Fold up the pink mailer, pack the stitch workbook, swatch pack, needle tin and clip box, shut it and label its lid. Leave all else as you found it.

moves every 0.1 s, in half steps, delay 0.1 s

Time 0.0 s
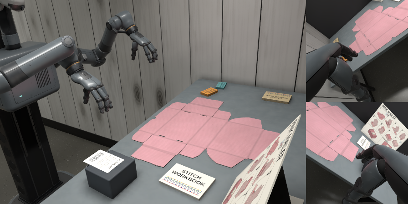C526 R434618489499600500583501445096t517487622i529606624m506607625r482607621e353580438 L475610597500600500417500556096t517513622i529394623m506393625r482393621e404620656

hold
R500496500 L500496500
R500488500e500488500 L500488500e500488500
R500476500e500474500 L500476500e500476500
R500464500e500466500 L500464500e500466500
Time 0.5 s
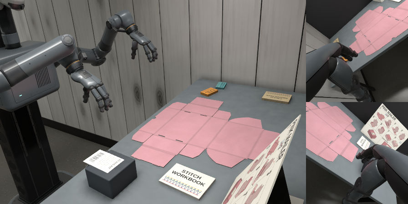C526 R434617489499600500583501445096t517487622i529606624m506607625r482607621e353579438 L475608597500600500417500556096t517513622i529394623m506393625r482393621e404619656

R498456499e500460500 L498456499e503458500
R500450500e500456500 L498450499e503454500
R500452500e500454500 L500452500e503456500
R499458502e500456500 L500456500e500458500
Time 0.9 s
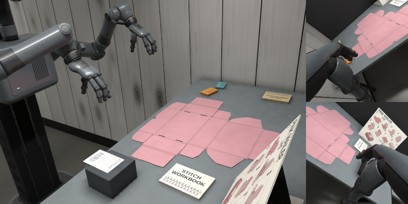C526 R434606489499600500583501445096t517487622i529606624m506607625r482607621e353570438 L475598597500600500417500556096t517513622i529394623m506393625r482393621e404610656

R500456500e500456500 L499456502e500456500
R500456500e500458500 L499456502e499456502
R500460500e500460500 L500460500e499458502
R498462499e500462500 L500462500e500462500
